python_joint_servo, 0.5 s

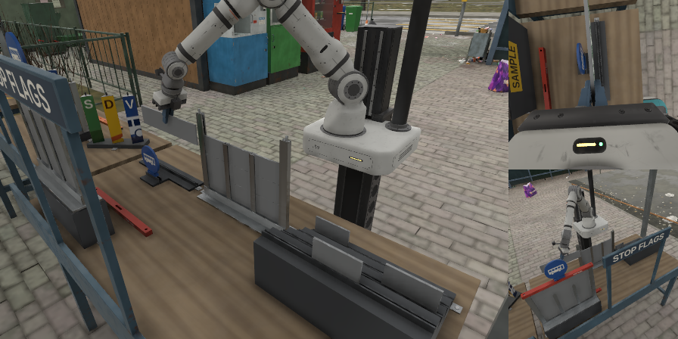R joints 43 37 93 -31 37 -109, 485 -491 1014, 0 -43 -90, -100 2 -1, 6. Torso joints 553. Base. Camera 1111 521 1415, -64 -60 -48, -67 74 -3
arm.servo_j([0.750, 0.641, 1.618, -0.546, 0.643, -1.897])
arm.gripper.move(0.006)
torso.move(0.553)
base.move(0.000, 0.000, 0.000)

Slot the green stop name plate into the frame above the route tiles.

arm.servo_j([0.553, 0.498, 1.729, -0.556, 0.754, -1.732])
arm.gripper.move(0.000)
